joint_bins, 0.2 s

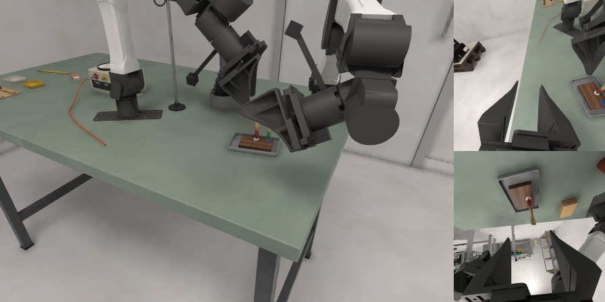R joints 53 -1 112 28 78 -12, 272 27 126, 21 64 -74, -94 34 2, 75. L joints 18 53 44 85 29 59, 440 1 168, -29 -83 -48, -75 51 -42, 42. Camera 900 -83 363, -85 9 -51, 10 100 1

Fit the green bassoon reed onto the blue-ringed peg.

128 126 125 134 128 128 254 128 128 128 128 128 128 142
